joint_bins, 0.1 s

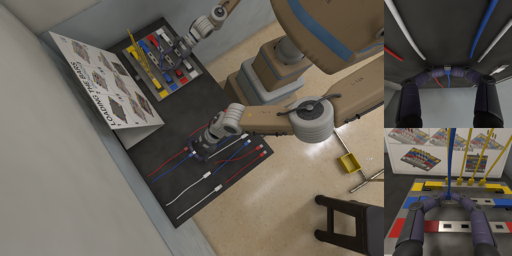R joints 7 9 -29 87 13 -25 101, 540 -170 51, 90 16 -41, 18 -98 1, 7, tips 0 -11 145, 0 12 146. L joints 76 11 -121 57 -38 -24 59, 579 226 2, 54 10 -83, -19 98 0, 9, tips 0 13 130, 0 -13 130. Torso joints 533. Base. Camera 629 321 860, -11 -22 -97, -91 42 0

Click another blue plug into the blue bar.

128 128 128 126 128 130 128 0 128 128 128 128 128 128 128 128 128 128 128 128 128 0 128 129 127 128 129 127 128 128 128 128
